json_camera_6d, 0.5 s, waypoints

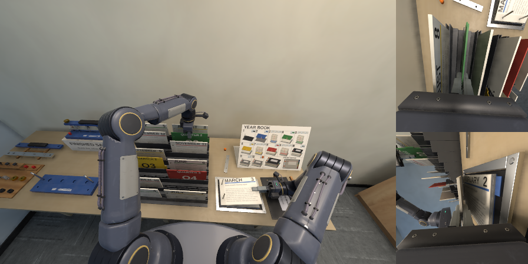R 312 321 734, -97 13 19, 22 70 68, 5. L -48 22 762, 0 71 70, -6 70 -71, 2. Base. Camera 1595, 0 -71 -70
{"right": {"position": [0.312, 0.321, 0.734], "rotation": [0.051, -0.701, 0.711, 0.225, 0.702, 0.676], "gripper": 0.005}, "left": {"position": [-0.048, 0.022, 0.762], "rotation": [0.998, 0.042, -0.042, -0.060, 0.702, -0.709], "gripper": 0.002}, "base": [0.000, 0.000, 0.000]}

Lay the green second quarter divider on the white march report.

{"right": {"position": [0.312, 0.321, 0.734], "rotation": [0.051, -0.700, 0.713, 0.220, 0.704, 0.675], "gripper": 0.050}, "left": {"position": [-0.048, 0.021, 0.762], "rotation": [0.998, 0.042, -0.043, -0.060, 0.702, -0.709], "gripper": 0.000}, "base": [0.000, 0.000, 0.000]}
